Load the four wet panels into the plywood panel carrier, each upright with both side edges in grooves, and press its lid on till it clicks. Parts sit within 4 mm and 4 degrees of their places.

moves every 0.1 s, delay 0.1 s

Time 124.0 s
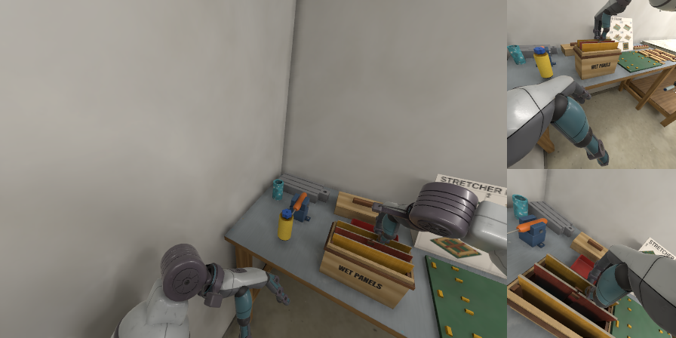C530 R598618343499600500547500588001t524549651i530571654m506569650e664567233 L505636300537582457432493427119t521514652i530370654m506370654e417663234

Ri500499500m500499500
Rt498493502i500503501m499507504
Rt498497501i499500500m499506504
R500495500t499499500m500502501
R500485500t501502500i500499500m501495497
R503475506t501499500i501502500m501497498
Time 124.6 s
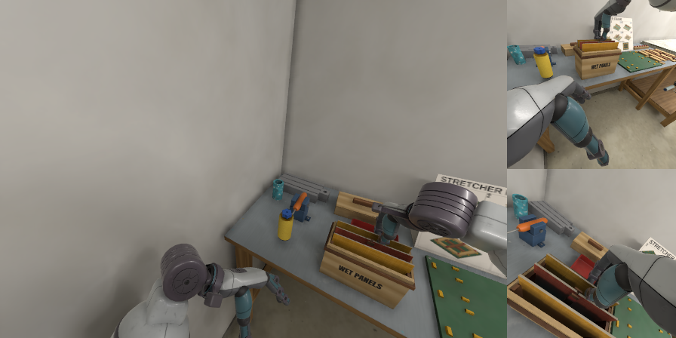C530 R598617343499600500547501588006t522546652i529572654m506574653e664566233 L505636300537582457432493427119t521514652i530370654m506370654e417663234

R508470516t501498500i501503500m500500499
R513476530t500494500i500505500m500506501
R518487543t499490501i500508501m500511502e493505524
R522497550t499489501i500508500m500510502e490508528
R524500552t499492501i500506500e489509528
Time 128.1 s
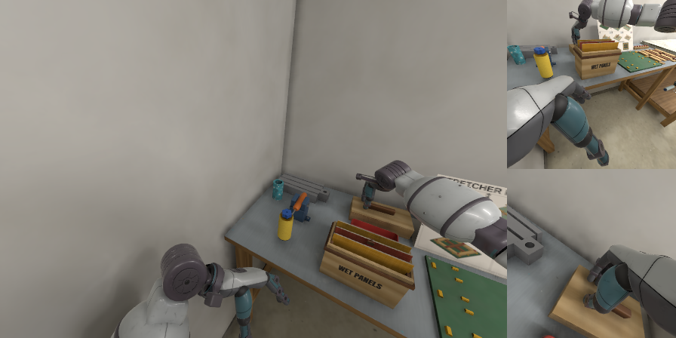C530 R632643413500600500548500588030t521533653i530583654m505584654e641586276 L505636301537582457432493427119t521514652i530370654m506370654e417664234

R500491500
R501481499
R507472496
R514474490500501500500
R525481483
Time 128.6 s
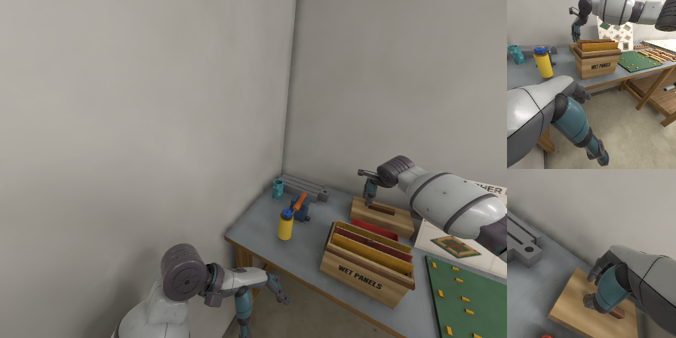C530 R635634411501600500548500587030t521533653i530583654m505584654e644583274 L505636301537582457432493427119t521514652i530370654m506370654e418663234

R531491479500501500500
R530498480e516491479
R521499486
R511498493
hold
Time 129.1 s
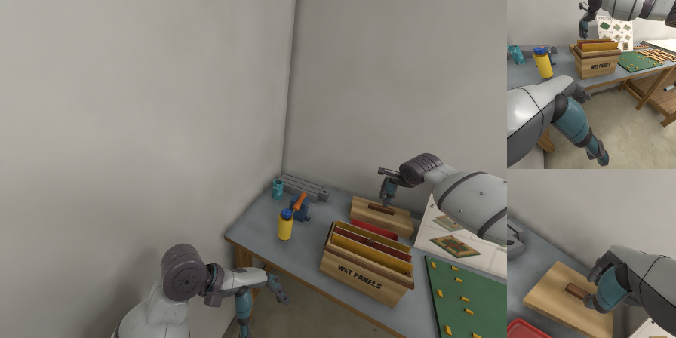C530 R647632402501600500549500587030t521533653i530583654m505584654e650579265 L505636301537582457432493427119t521514652i530370654m506370654e417664234

R499500500500501500500
hold
hold
hold
hold
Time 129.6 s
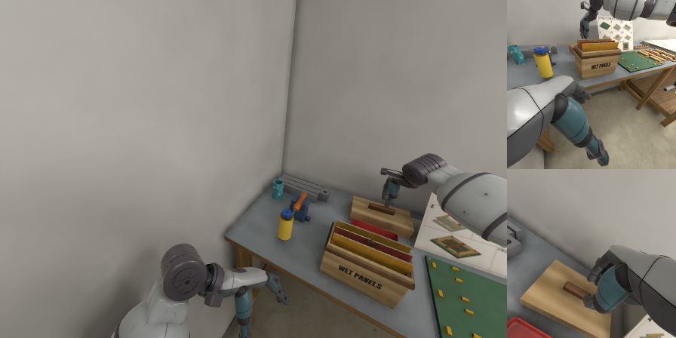C530 R647632402501600500550500587030t521533653i530583654m505584654e650580265 L505636301537582457432493427119t521514652i530370654m506370654e417664234

R499509500
R497517501
R497522501
R499519501
R500518500
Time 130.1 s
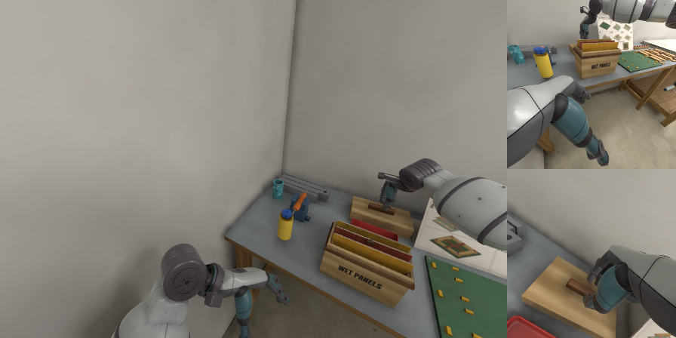C530 R646639402500600500550500587030t521533653i530583654m505584654e649582265 L505636301537582457432493427119t521514652i530370654m506370654e417663234

R500516499
R500510500
hold
R500500500
hold
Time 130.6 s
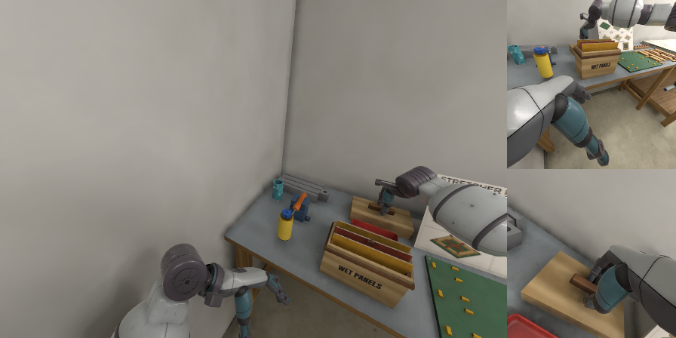C530 R646643402501600500550500587030t521533653i530583654m505584654e649584265 L505636301537582457432493427119t521514652i530370654m506370654e417663234

Rt500501500m500499500
Rt500504500i500497500m500495500
hold
Rt500504500i500497500m500495500
Rt500504500i500497500m500495500
Ri500497500m500495500
Rt500504500i500497500m500495500
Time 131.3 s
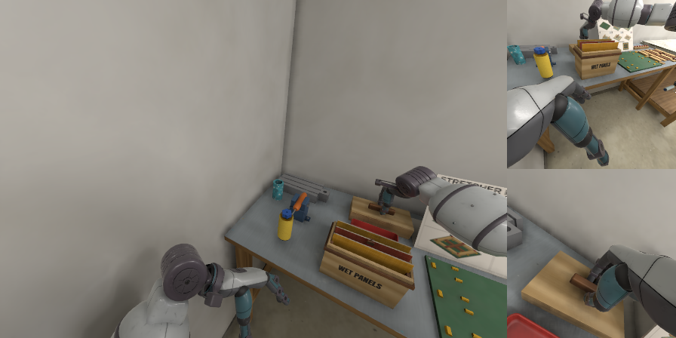C530 R646643402500600500550500587020t521538653i530579654m505577654e649584265 L505636301537582457432493427119t521514652i530370654m506370654e417664234

Rt500504500i500496500m501500500
Rt500501500
Rt500499500i500496500
Rt500504499i500499500m500497499
Rt501513496i499493498m500494498
Rt502523493i499489496m500492497
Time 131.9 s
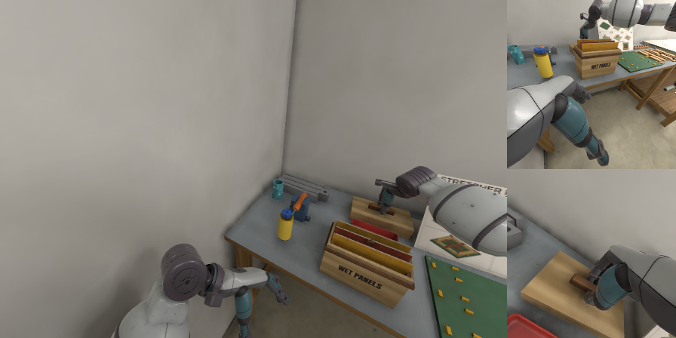C530 R646643402500600500550500587014t521541653i530575654m506575654e649584265 L505636301537582457432493427119t521514652i530370654m506370654e417664234

Rt503524492i499487495m500492497
R499499501i500487495m500492497
R495492503
R489483506
R481471509500499500500
R476463510e496488514
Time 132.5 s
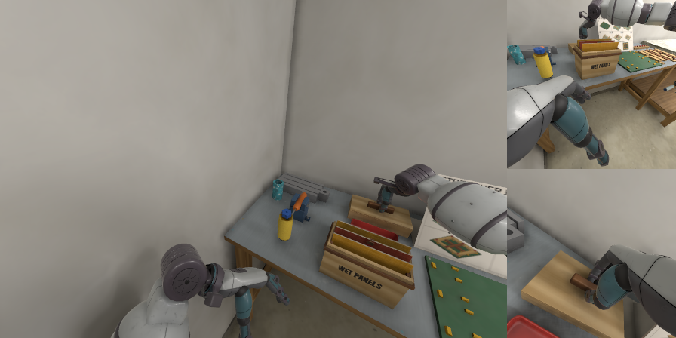C530 R643639404500600500550500587012t521542653i530574654m506575654e647583267 L505636301537582457432493427119t521514652i530370654m506370654e417663234

R477454505e499484511
R484448499e502482506
R489445493e504482502
R491444490e505481501
R489445487e505482500
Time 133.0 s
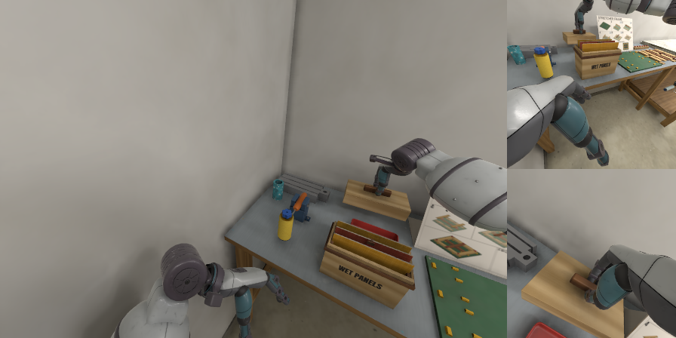C530 R633611404501600500549499587012t521542653i530574654m506575654e649574270 L505636301537582457432493427119t521514652i530370654m506370654e417664234

R486447483e506483498
R480457473e509486491
R474470463499501500500e511490484
R470483455e513494479
R470492452499501501500e513495476
